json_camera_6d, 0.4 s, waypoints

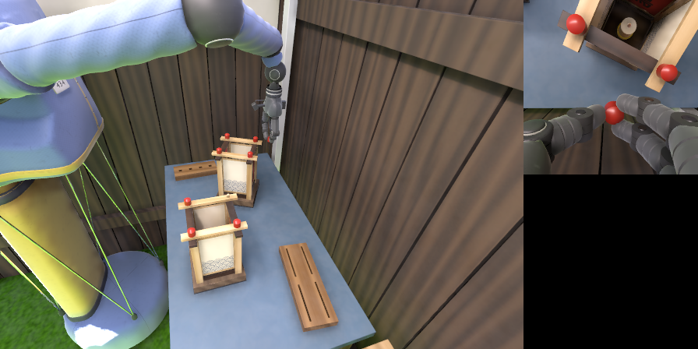R 38 -159 1091, -4 79 62, -24 -61 76, 8, tips 0 -16 175, 15 15 178, -15 12 178. Base. Camera 1626, 5 -80 -60
{"arm": {"position": [0.038, -0.159, 1.091], "rotation": [-0.969, 0.120, -0.217, -0.244, -0.606, 0.757], "gripper": 0.008, "thumb": [0.000, -0.016, 0.175], "index": [0.015, 0.015, 0.178], "middle": [-0.015, 0.012, 0.178]}, "base": [0.000, 0.000, 0.000]}

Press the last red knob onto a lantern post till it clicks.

{"arm": {"position": [-0.020, -0.109, 0.963], "rotation": [-0.963, 0.120, -0.242, -0.264, -0.601, 0.754], "gripper": 0.000, "thumb": [0.000, -0.005, 0.171], "index": [0.015, 0.004, 0.174], "middle": [-0.015, 0.006, 0.176]}, "base": [0.000, 0.000, -0.001]}
